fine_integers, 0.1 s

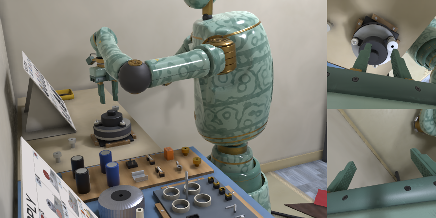R 34 -523 752, -2 -1 -100, 0 100 -1, 110. L 480 162 958, 0 0 -100, -80 -60 0, 40. Base. Camera 267 1376 1328, 1 -95 -32, -100 0 -3
3432,-52344,75189,18,-31250,179,11000,48005,16216,95767,-28101,14003,90,4001,0,0,0

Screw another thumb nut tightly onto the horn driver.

3453,-52317,75211,18,-31247,182,11000,51163,18997,96018,-30576,7193,102,4001,-16,10,3
